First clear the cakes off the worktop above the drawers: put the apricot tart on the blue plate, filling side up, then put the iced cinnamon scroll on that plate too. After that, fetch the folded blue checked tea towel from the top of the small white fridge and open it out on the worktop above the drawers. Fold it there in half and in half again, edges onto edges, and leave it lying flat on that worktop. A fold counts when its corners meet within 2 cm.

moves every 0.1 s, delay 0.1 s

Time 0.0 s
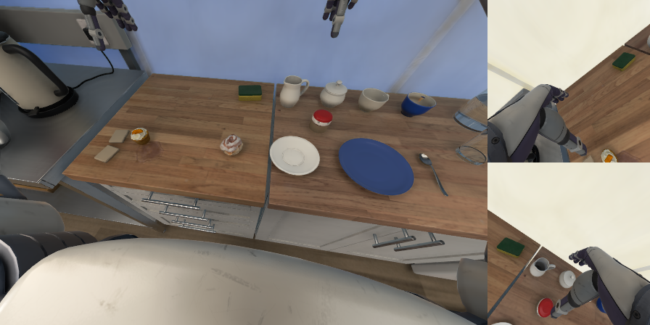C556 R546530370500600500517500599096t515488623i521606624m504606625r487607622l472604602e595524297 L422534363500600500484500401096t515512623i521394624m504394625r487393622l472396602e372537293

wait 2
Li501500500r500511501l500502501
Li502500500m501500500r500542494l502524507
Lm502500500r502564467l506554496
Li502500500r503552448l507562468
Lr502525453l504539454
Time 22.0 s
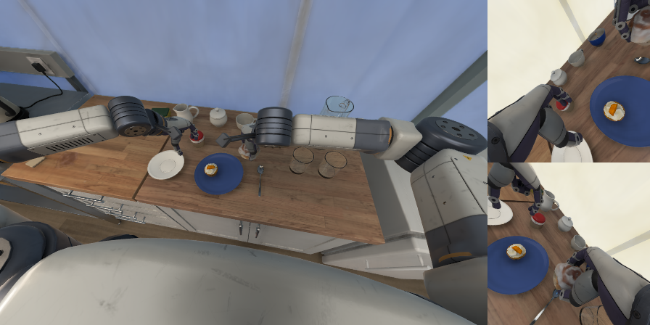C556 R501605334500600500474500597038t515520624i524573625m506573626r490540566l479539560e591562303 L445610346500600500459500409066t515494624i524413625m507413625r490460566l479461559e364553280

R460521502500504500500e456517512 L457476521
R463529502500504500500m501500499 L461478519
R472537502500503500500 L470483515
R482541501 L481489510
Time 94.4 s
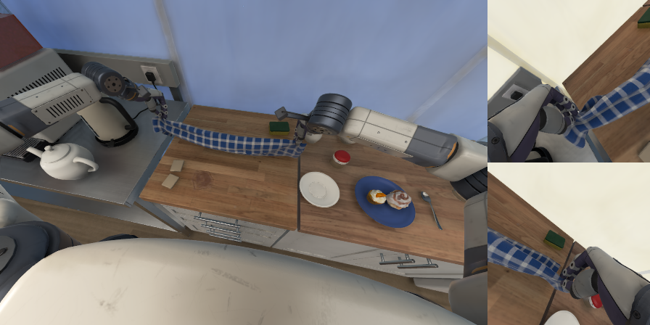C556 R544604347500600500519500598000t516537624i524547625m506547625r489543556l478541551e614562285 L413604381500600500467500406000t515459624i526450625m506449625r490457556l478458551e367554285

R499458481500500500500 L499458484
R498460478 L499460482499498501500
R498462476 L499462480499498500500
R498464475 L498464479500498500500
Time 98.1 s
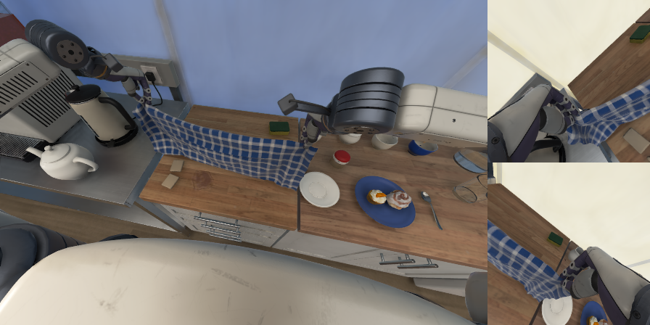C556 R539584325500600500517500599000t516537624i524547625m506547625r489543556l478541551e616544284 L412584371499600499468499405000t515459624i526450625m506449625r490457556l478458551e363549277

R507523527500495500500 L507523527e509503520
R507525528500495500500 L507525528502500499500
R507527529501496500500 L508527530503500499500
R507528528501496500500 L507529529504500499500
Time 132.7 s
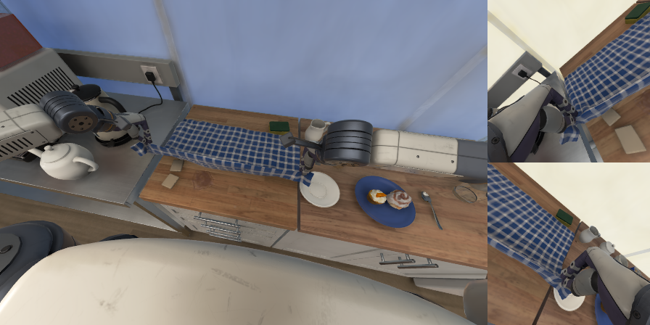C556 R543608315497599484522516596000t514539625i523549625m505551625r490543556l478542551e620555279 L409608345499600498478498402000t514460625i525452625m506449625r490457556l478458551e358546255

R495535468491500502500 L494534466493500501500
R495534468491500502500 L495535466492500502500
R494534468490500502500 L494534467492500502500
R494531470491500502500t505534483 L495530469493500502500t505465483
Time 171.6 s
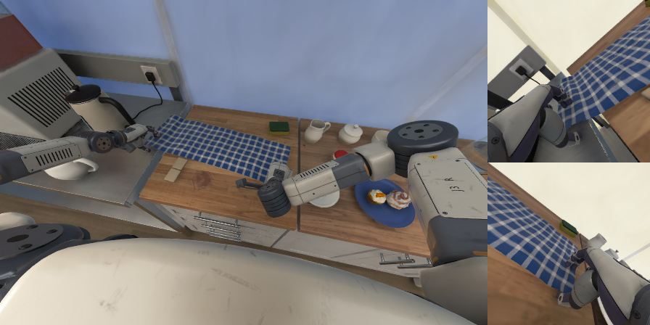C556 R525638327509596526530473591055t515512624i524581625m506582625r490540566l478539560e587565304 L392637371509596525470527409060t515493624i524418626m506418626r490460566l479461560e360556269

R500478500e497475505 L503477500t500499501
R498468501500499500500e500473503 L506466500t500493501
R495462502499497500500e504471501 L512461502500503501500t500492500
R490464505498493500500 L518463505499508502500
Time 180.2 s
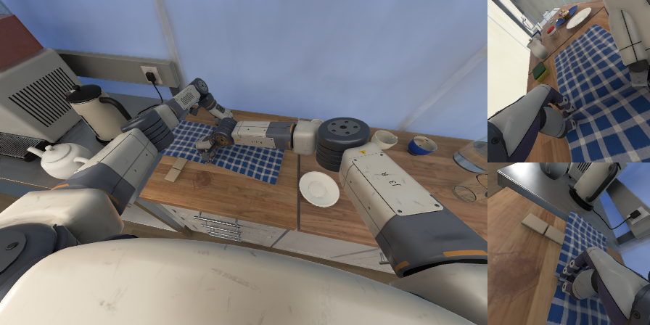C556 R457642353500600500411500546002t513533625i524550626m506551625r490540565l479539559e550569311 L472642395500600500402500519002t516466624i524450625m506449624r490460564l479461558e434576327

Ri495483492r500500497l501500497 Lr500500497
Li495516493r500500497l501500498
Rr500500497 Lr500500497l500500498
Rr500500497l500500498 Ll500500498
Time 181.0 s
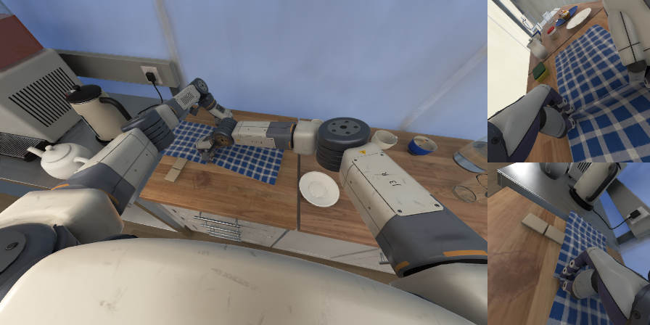C556 R457642353500600500411500546001t514534625i524550626m508551625r491540558l479539553e550569311 L472642395500600500402500519000t515466624i521450626m503452623r490459558l479460553e433576327

R500479500m497484491r499501499e508504499 L499479501t504467485l500499499
R500469499l500501499e507498501 L500469501m502510494r500499499
R500465498r500501499e508490502 L500464500m502511494r500499499l500499499
R500464499r500501499 L500464500
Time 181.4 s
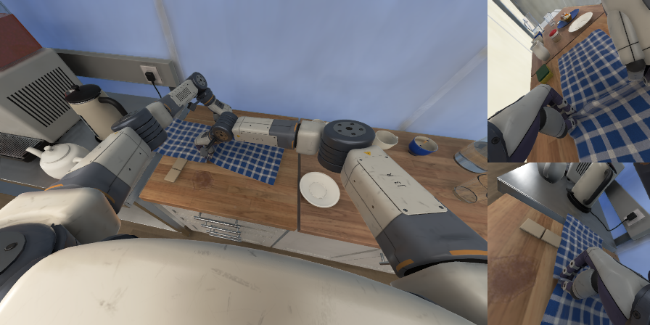C556 R457635352500600500411500546001t513534625i524550626m506551625r490541557l479540551e553569310 L472635394500600500402500519000t515466624i523451625m503452623r490459557l478459551e428574326

R500465500l500501500 L500465500t504466485r500499499
R500467501r500502499 L500468500
R500473500 L500473500m499512493
R500480500 L500480500
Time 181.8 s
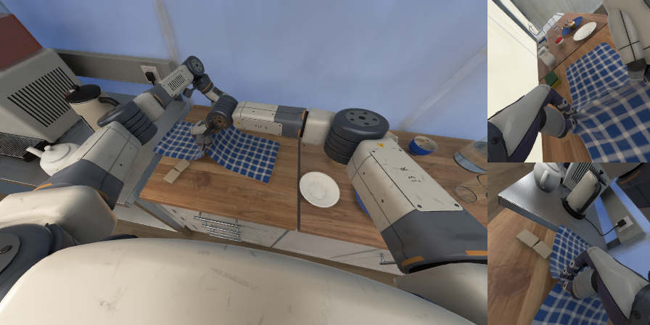C556 R457621352500600500411500546001t513534625i524550625m506551626r490542556l478542551e555563311 L472621394500600500402500519000t516466624i524451625m506452623r490458556l478458551e424570326

R500489499 L500489500t503465484
hold
hold
hold
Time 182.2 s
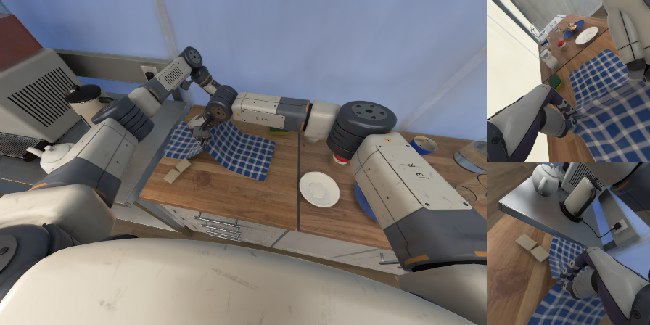C556 R457615352500600500411500546001t513534625i524550625m506551626r490543556l478542551e555559312 L472615394500600500402500519000t516466625i524451625m506452624r490457556l478458551e422568327

hold
hold
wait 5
R496494506501502501500 L499493505500499500500
R493487513501504502500 L497487511500497500500
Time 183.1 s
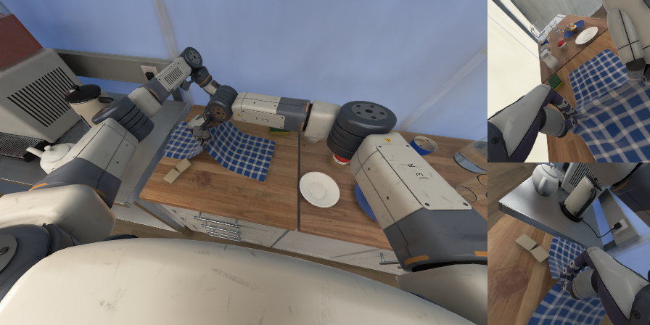C556 R457615352500600500411500546001t513534625i524550625m506551626r490543556l478542551e555559312 L472615394500600500402500519000t516466625i524451625m506452624r490457556l478458551e423568327

R489479518502505503500 L496479516501496500500
R489475519502505504500 L495475516501495500500
R490467516503505505500 L495467514500496500500
R492461511503504505500 L495461510
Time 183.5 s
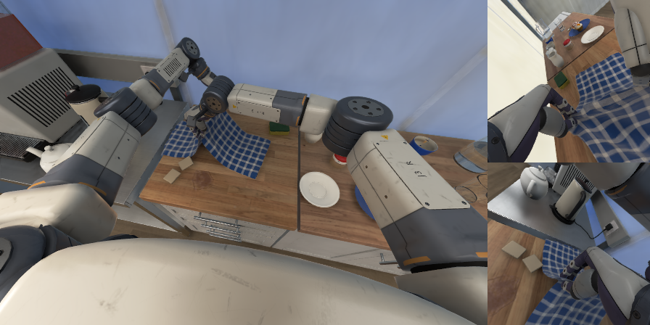C556 R454608358496600502414496551001t513534625i524550625m506552626r490543556l478542551e552557312 L470608399500600500401500514000t516466625i524451625m506452624r490457556l478458551e427562329

R494456505503502505500 L496455505500499501500
R496453502503500505500 L496453502
R497451500504500505500e506471500 L496452501
R497451499504500505500e506468499 L496452500
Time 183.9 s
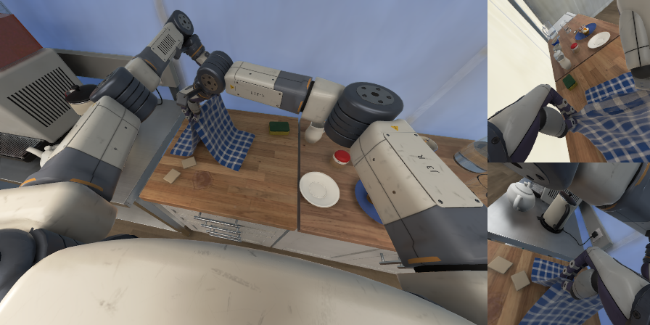C556 R451592362490599506416488554001t513534625i524550625m506552626r490543556l478542551e551549313 L468592402499600500401499512000t516466625i524451625m506452624r490457556l478458551e430552330

R497452498503500504500e503467498 L496452499
R497454497502499503500e501467496 L494453498
R496454496501499502500e498467495 L493454496
R495457493 L492456494
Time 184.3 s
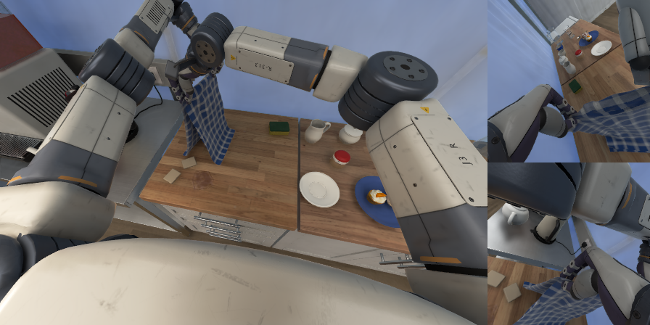C556 R449573361484598510417481553001t513535625i524550625m506552626r490543556l478542551e553537312 L467573402499600500401499512000t516466625i524451625m506452624r490457556l478458551e435540330

R493461487500499501500 L489461490500501500500
R492468482500498500500e498473493 L487468485
R491480477500497500500e500475493 L485481480500503500500e453510495
R489492474500497500500 L484493475500504500500
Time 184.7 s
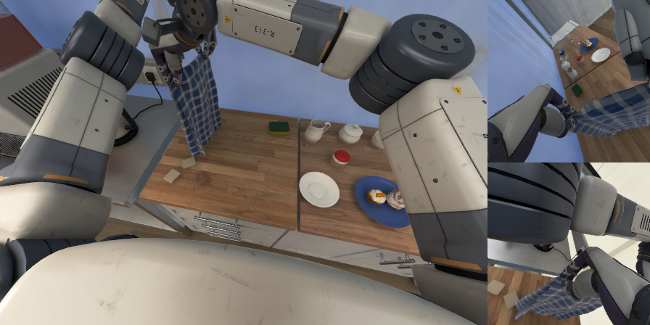C556 R447559358483598510417480552001t513535625i524550625m506552626r490543556l478542551e551526310 L463558399499600500401499513000t516466625i524451625m506452624r490457556l478458551e431533329

R489501472499497500500 L485501473499505500500
R491503473499497500500 L487504474499504499500
R493503476 L489504477500504499500
R494503480500498500500 L491504481500503500500
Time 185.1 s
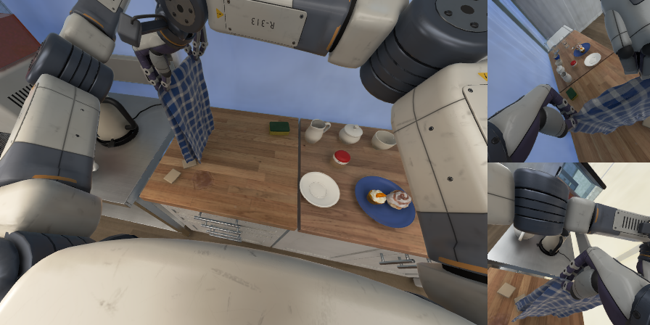C556 R444555348483598510415480548001t513535625i524550625m506552626r490543556l478542551e552521308 L458555390499600500402499518000t516466625i524451625m506452624r490457556l478458551e414540326

R496501488 L494502488
hold
hold
hold
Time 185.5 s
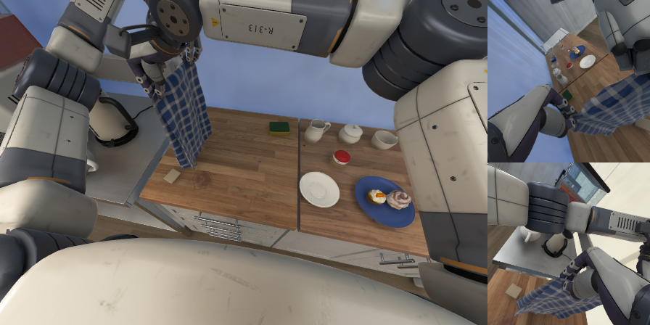C556 R441556341482598509414480546001t513535625i524550625m506552626r490543556l478542551e552520308 L454556383499600501402499521000t516466625i524451625m506452624r490457556l478458551e407543324

R500500500
hold
hold
R499500499
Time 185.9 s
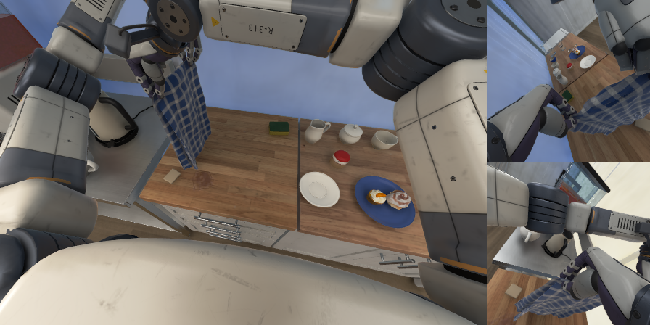C556 R441556341482598509414480546001t513535625i524550625m506552626r490543556l478542551e552520308 L454556383499600500402499521000t516466625i524451625m506452624r490457556l478458551e407543324

hold
hold
hold
hold
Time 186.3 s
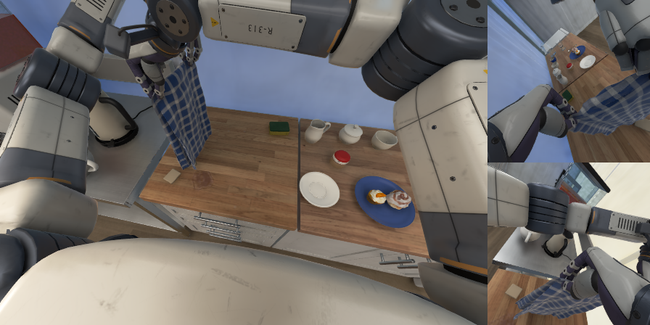C556 R441556341482598509414480546001t513535625i524550625m506552626r490543556l478542551e552520308 L455556383499600500402499521000t516466625i524451625m506452624r490457556l478458551e407543324

hold
hold
hold
hold
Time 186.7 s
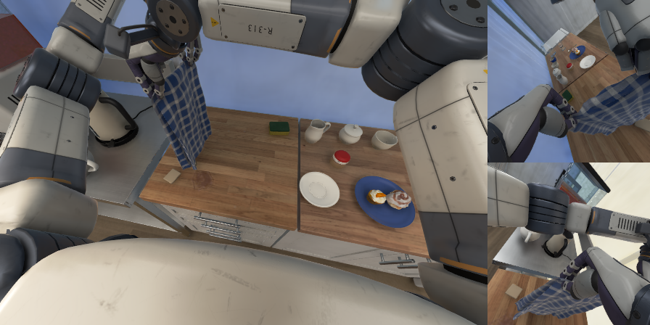C556 R441556341482598509414480546001t513535625i524550625m506552626r490543556l478542551e552520308 L455556383499600500402499521000t516466625i524451625m506452624r490457556l478458551e407543324

hold
R501500498 L500500499
R504500493500498500500 L501501494500499500500
R507501487500496500500 L502501488500497500500
R509501482500495500500 L502501484500495500500
R510502480500495500500 L503502483500495499500e480506490
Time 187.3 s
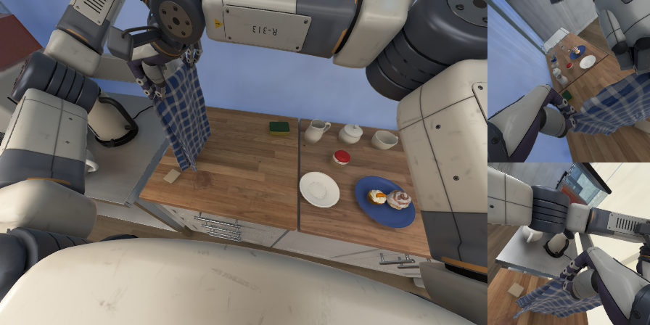C556 R443557338482598509412480544001t513535625i524550625m506552626r490543556l478542551e554520308 L455557381499600500402499519000t516466625i524451625m506452624r490457556l478458551e405544322

R511505482500495500500 L504506484500495499500
R511510485500496500500 L505509487500496500500
R510515491 L507514492
R510518495 L508518496500499501500
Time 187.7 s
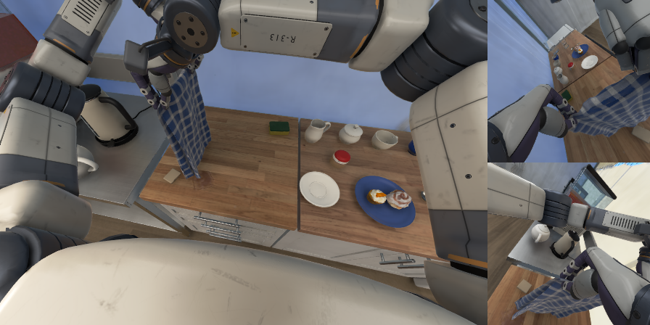C556 R447558332481598508410480538001t513535625i524550625m506552626r490543556l478542551e560521308 L456558375500600501401499513000t516466625i524451625m506452624r490457556l478458551e398547319

R511520497 L510520498
R513519497 L513519497500500502500
R518517495500500501500 L519517495500500503500
R523514494e525504497 L525515494501501504500
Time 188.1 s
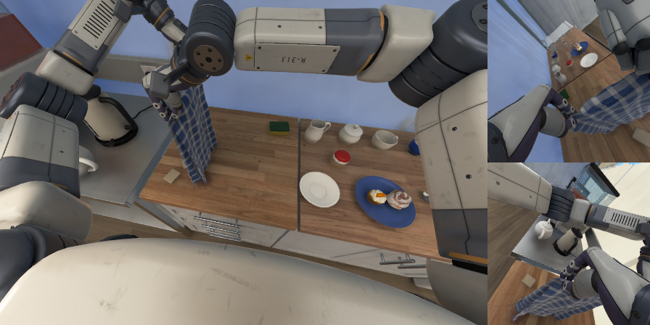C556 R451566330481598508410480538001t513535625i524550625m506552626r490543556l478542551e565524308 L460566373498600500401498512000t516466625i524451625m506452624r490457556l478458551e397551318

R528514493 L529514494501501504500
R530516493500500501500 L531515493501501504500
R530519493 L530519493500500505500
R529522493 L529522494500500505500
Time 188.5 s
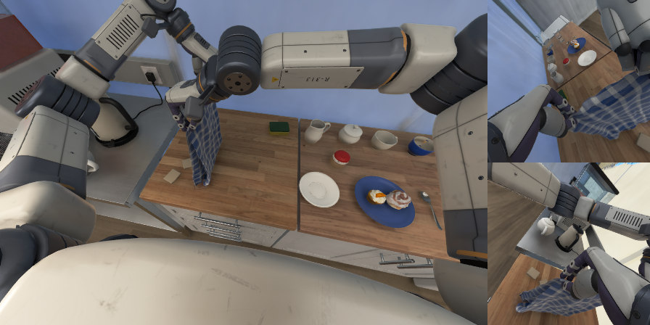C556 R461572327480598508410478538001t513535625i524550625m506552626r490543556l478542551e575527307 L471572371492600501401492513000t516466625i524451625m506452624r490457556l478458551e401553321

R528526494500500501500 L529526494501501505500
R528528494 L529528493501501505500
R529532493501499501500 L530531493501501505500
R530533492 L531533493501500506500e518508506
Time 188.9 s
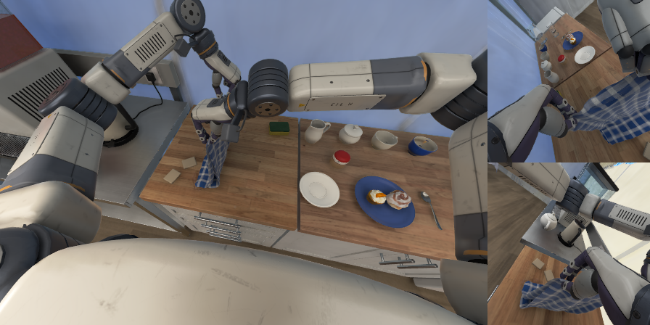C556 R471580325479597508410477538001t513535625i524550625m506552626r490543556l478542551e587533304 L480581369486599502402486513000t516466625i524451625m506452624r490457556l478458551e408556324

R531536493 L531536493501500506500e520509506
R531537493500500501500 L531537493501501506500e523511506
R530537493 L530537493501501505500e525512506
R530537493500500501500 L530537493501501505500e525511505
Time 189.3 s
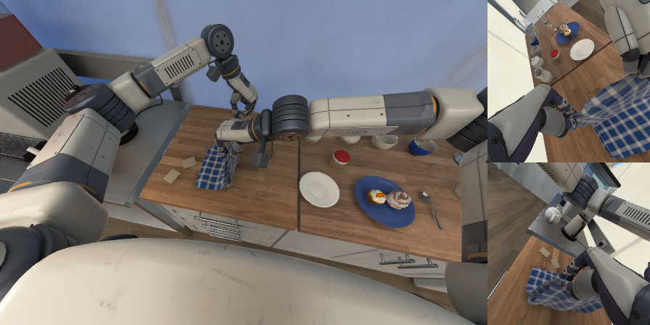C556 R483594323478597509410476537001t513535625i524550625m506552626r490543556l478542551e599543299 L492594366478598503403478513000t516466625i524451625m506452624r490457556l478458551e416560326

R529535493501500501500 L531535492501501506500
R529534492e525520479 L531533493502501506500
R530532492501500501500e522517478 L531532493502500506500
R530530493e522514477 L530530493501500506500
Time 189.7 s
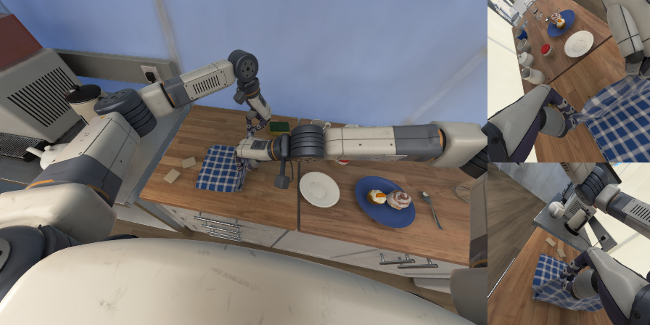C556 R495608320476597510411474537001t513535625i524550626m506552626r490543556l478542551e609552291 L504608363470595504406470514000t516466625i524451625m506452624r490457556l478458551e428564329

R529529493500500501500e522510477 L529529493501500506500
R528527493500500501500e518503480 L529527493502501506500
R528526493e516498482 L529527493502501506500
R529526494501500501500e514499482 L530526493501501506500
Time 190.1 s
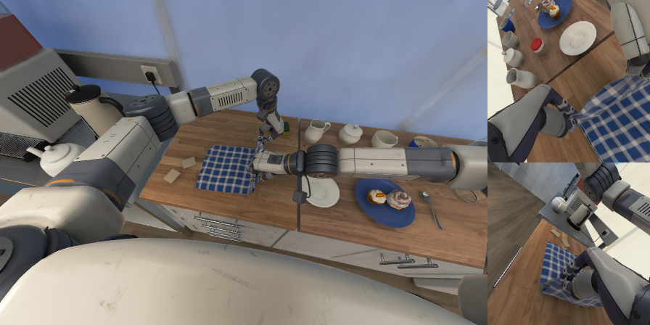C556 R508621317474596510411472537001t513535625i524550625m506552626r490543556l478542551e617556283 L517621360461592506409461514000t516466625i524451625m506452624r490457556l478458551e441568329

R529526493e513501482 L529526493501501506500
R528525493500500501500e512498484 L529525493502501506500
R527522494500500501500e510494487 L528522493502501505500
R526519494e507492490 L526518494501500503500
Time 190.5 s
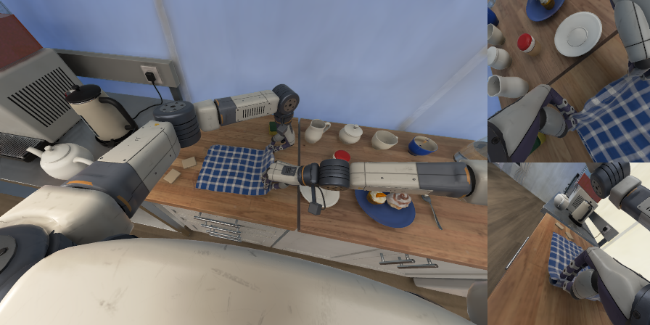C556 R519631314473596511412471537001t513535625i524550625m506552626r490543556l478542551e623556276 L528632358454588508413453515000t516466625i524451625m506452624r490457556l478458551e457570327

R523514495e507491491 L523514495
R520510495e505492492 L520510495500500501500
R518508496 L519508496
R518507496 L518506496
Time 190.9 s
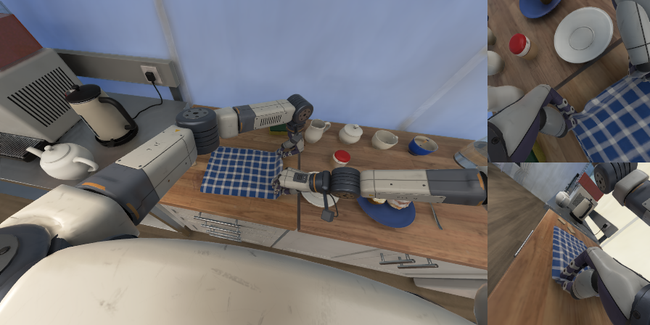C556 R528637312472595511412470537001t513535625i524550626m506552626r490543556l478542551e625553272 L538637356451587508415450514000t516466625i524451625m506452624r490457556l478458551e469572323

R517506496 L517506496
R515505496 L515505496
R509503498e505500494 L509504498
Re505507491 L504502499e504501497
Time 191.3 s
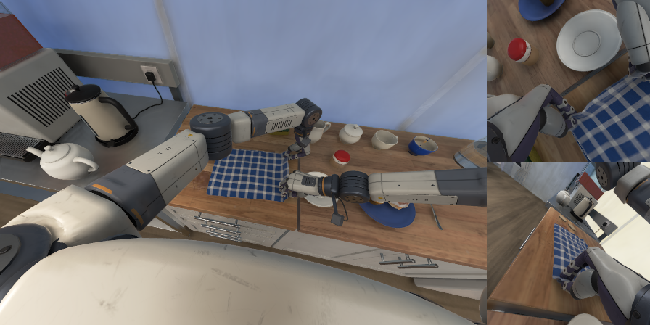C556 R534639311472595511412470537001t513535625i524550626m506552626r490543556l478542551e626547272 L544640354450586508415450514000t516466625i524451625m506452624r490457556l478458551e477573320

R501501500 Le501499500
hold
hold
hold
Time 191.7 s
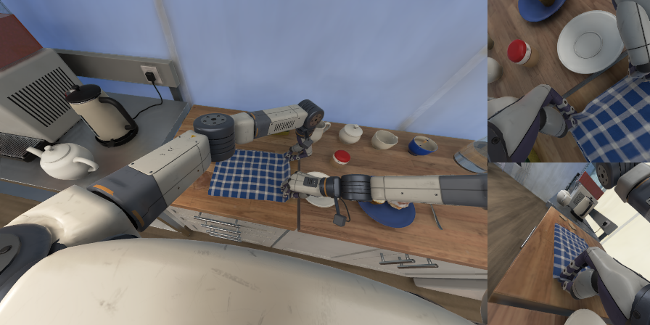C556 R536640311472595511412470537001t513535625i524550626m506552626r490543556l478542551e627549270 L545640354450586509415450515000t516466625i524451625m506452624r490457556l478458551e479572319

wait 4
R501501501t505532486i495486494m499487492r500499501 Lt503469487i496514494m499509495r500500501l500500501
Rt503515495i499502500m500500497r500498503l500499501 Lt501486495i500498500m500496499r500500503
Rt502494500i501514501m500515500r500499505l500499504 Lt500506499i501485501m500481501r500502508l500501504
Rt502486500i500516499m499515499r500498506l501498505 Lt500513500i502478500m501476502r500501506l501502505
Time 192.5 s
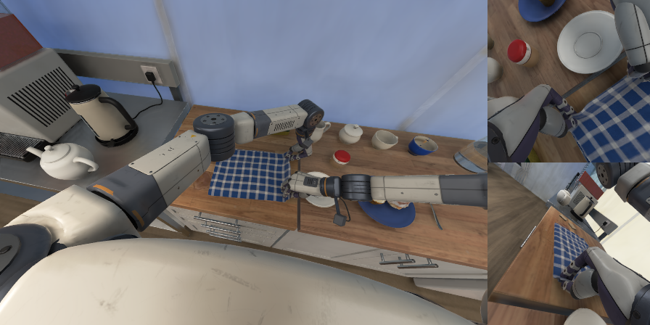C556 R536640311472595511412470537002t513535625i523551626m507552625r490542557l478542551e627549270 L545640354450586508415450514000t515466625i522450626m506452623r490458557l478458552e479572319

Rt501481500i500520498m499519500 Lt499517500i501478498m500478501
Rt500488500i499513499m500511500r500500502l500499502 Lt499511501i500491499m500490501r500500502
Rt500495500i500507500m500505501r500500502l500500502 Lt500503500i500490500m500493501r500500502l500500502
R500500500r500500502
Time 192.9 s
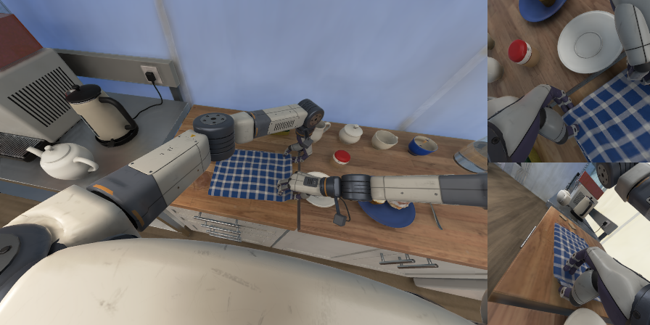C556 R536640311472595511412470537035t515522624i524571625m506572625r490541563l479540556e627549270 L546640354451586509415450514034t515479624i523431624m506430624r490459563l479460556e479572320

Rm500499500 Li501492500m500495502r500500502l500500502
Ri500499500r500500502l500500502 Li501492501r500501501
R501500500t500499500 L501501500i501492501r500501501
R502498500 L502500500m501494502l500501501
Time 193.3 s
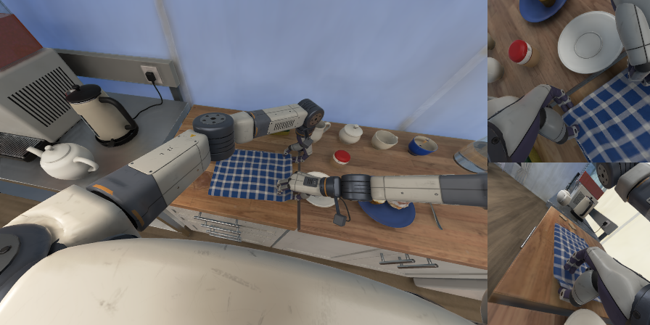C556 R536640311472595511412470537037t515521624i524573625m506572625r490541565l478540558e627549270 L546640354451587509415450514035t515479624i523429624m506429625r490459566l478460558e479572320

R504496499r500499501 L504498499
R505495499t500501500 L506497498i501494501
R508496497e501490497 L509497497i501496501
R512498495e503490494 L512499497m500499500l501500500
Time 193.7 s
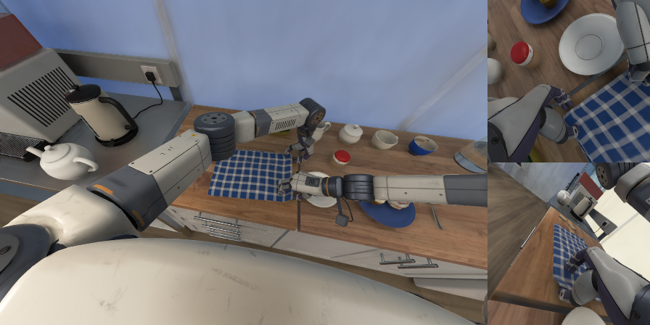C556 R537639310472595511412470537037t515520624i524572625m506572625r490540566l478540559e628547269 L547639354451587508415450515040t515479624i524424625m507425626r490460566l478461559e479572319

R514496494500501500500e504489491 L514497497i500500501m499503499
R513492494499503499500 L514492497i500501501m499504499
R509484497499506498500 L509483498i499504500
R502475501498509496500 L501474499i499505499
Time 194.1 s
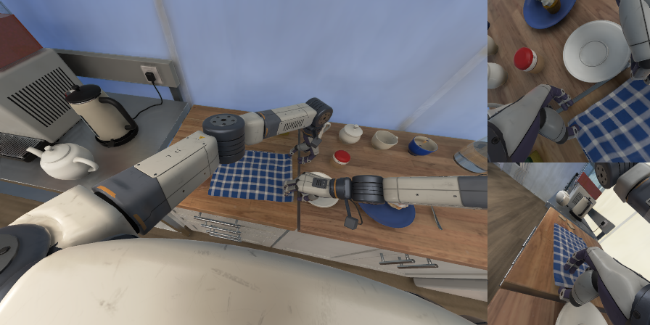C556 R542637308473596511412470538036t515521624i524572625m506572625r490540566l478540559e629543265 L551637353450586508415450515040t515479624i524423626m506426626r490460566l479461559e486570316

R497468504497512494500 L494468501
R495465505496513494500 L491466502
R499465505496513494500 L483468502500498498500
R505466504496514495500e503486485 L473472501500497496500e455488524
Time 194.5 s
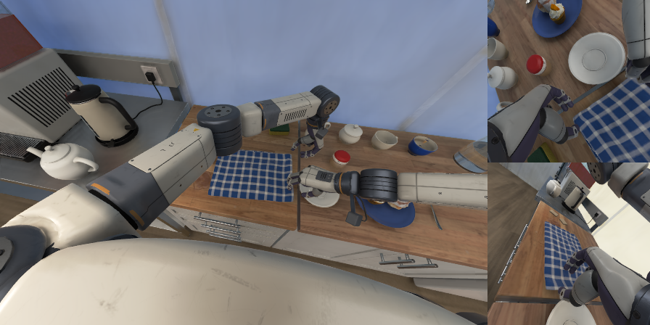C556 R543626309481598511417478552036t515521624i524572625m506572625r490540566l478540559e631538259 L551626353451586509415450514037t515479624i523427625m506427625r490460566l479461559e482566319

R511471503496514496500e506493478 L459480500500495495500e437493524
R516477502497513497500e509501473 L449489499500493493500e427500521
R520482501497512498500e509505471 L443495498500491491500
R522484500497511498500e508509470 L441497498500491491500
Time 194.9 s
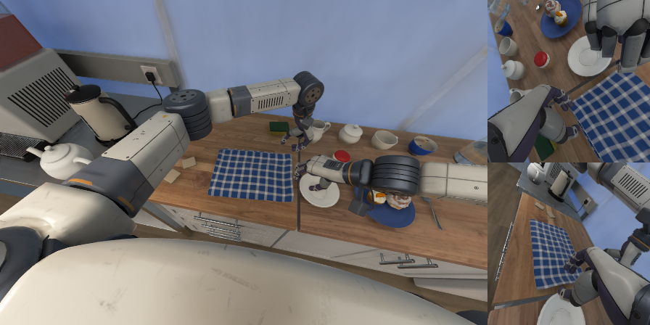C556 R546614310488599509427485567036t515521624i524572625m506572625r490540566l478540559e634535251 L537617353456590507411456509037t515479624i523427625m506427625r490460566l479461559e460563328

R522484500497511498500e507509472 L441497497500491491500
R522485499497511498500e506511473 L442498498500491491500
R522484500498512498500e505512474 L442497498500491491500
R522485500498512498500e504514475 L441498498500492491500
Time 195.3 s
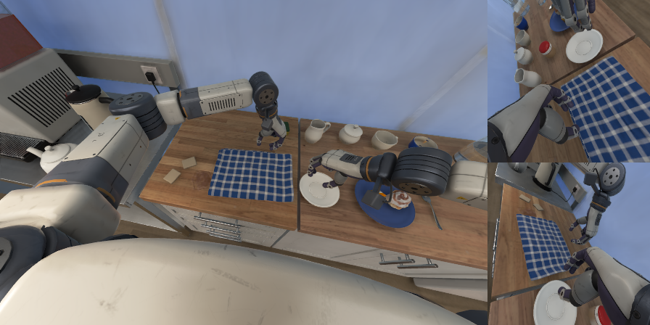C556 R555608311492599507439490578036t515521624i524572625m506572625r490540566l478540559e637539240 L514616351468595503405468497037t515479624i523427625m506427625r490460566l479461559e429566328

R522484500497512498500 L441497498500492491500
R522484500497511498500 L441498498500492491500
R522483501497511498500 L441498498500491492500
R522484500497512498500 L441498498500491492500
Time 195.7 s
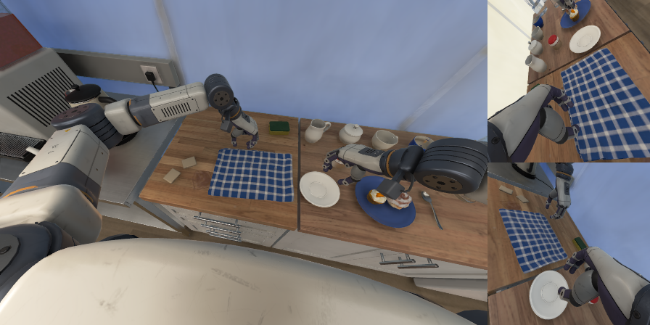C556 R564601310495600505452494587036t515521624i524572625m506572625r490540566l478540559e638542231 L491615350480598501403480486037t515479624i523427625m506427625r490460566l479461559e402568319

R521484500497511498500 L442498498500491492500
R521485500498511498500 L443499498500492491500e451489455
R519486501498510498500 L445503499500492492500
R515489500498508499500 L448508500501492494500
